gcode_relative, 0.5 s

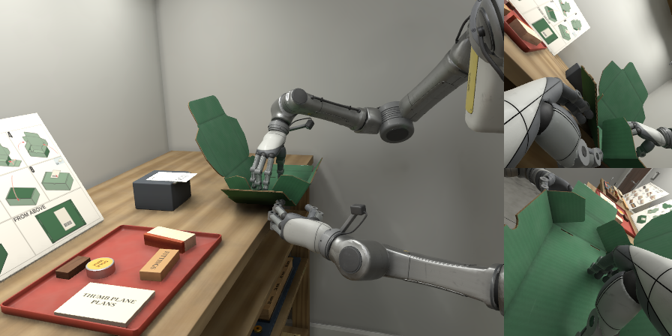R 621 -116 866, 2 3 -100, 7 100 3, 104, tips 9 -11 133, 24 112 135, 6 113 135, -11 113 131. L 468 94 879, 45 -89 5, -89 -45 -8, 47, tips 13 -19 134, 24 -82 135, 7 -83 136, -12 -84 132. Base. Camera 126 950 1226, 45 -85 -26, -89 -46 -4

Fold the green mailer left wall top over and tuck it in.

T1 G91 G1 X0.0 Y0.5 Z0.0 A0.0 B0.0 C0.0 S92.0
T1 M100 (thumb) 0.0 1.2 0.1
T2 G91 G1 X33.2 Y-17.0 Z29.8 A18.2 B-4.1 C-13.1 S48.3
T2 M100 (index) 0.9 -0.2 0.7
